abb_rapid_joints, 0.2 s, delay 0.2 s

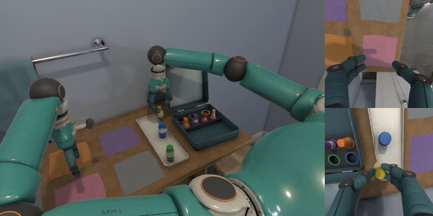R joints 134 29 -72 55 95 -100 -20, 615 24 105, 1 0 -100, 25 97 0, 12, tips 0 -15 145, 12 13 147, -12 15 147. L joints 118 104 -64 102 -73 104 -157, 472 419 140, 0 1 -100, -99 11 0, 59, tips 0 39 145, 12 -38 147, -12 -38 146. Torso joints 271. Camera -40 427 593, 71 -45 -54, -56 -83 -5
T_ROB_R: MoveAbsJ [134.1,29.0,-72.3,54.6,95.1,-100.2,-19.8], vmax, fine, tool0;
T_ROB_R: g_MoveTo 11.7;
T_ROB_R: Set_thumb [0.0,-14.8,144.7];
T_ROB_R: Set_index [11.5,12.8,146.9];
T_ROB_R: Set_middle [-11.5,15.2,146.7];
T_ROB_L: MoveAbsJ [117.7,103.9,-64.2,101.5,-73.2,103.9,-157.3], vmax, fine, tool0;
T_ROB_L: g_MoveTo 59.4;
T_ROB_L: Set_thumb [0.0,38.8,145.2];
T_ROB_L: Set_index [11.5,-37.6,146.6];
T_ROB_L: Set_middle [-11.5,-37.6,146.3];
Set_torso [270.6];

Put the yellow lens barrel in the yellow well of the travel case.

T_ROB_R: MoveAbsJ [133.7,38.9,-71.6,70.0,98.7,-101.4,-14.5], vmax, fine, tool0;
T_ROB_R: g_MoveTo 0.0;
T_ROB_R: Set_thumb [0.0,-3.7,139.8];
T_ROB_R: Set_index [11.5,2.0,142.8];
T_ROB_R: Set_middle [-11.5,4.2,142.6];
T_ROB_L: MoveAbsJ [119.2,103.9,-65.5,101.5,-73.2,104.0,-157.3], vmax, fine, tool0;
T_ROB_L: g_MoveTo 59.8;
T_ROB_L: Set_thumb [0.0,39.1,145.2];
T_ROB_L: Set_index [11.5,-37.7,146.7];
T_ROB_L: Set_middle [-11.5,-38.0,146.3];
Set_torso [269.5];
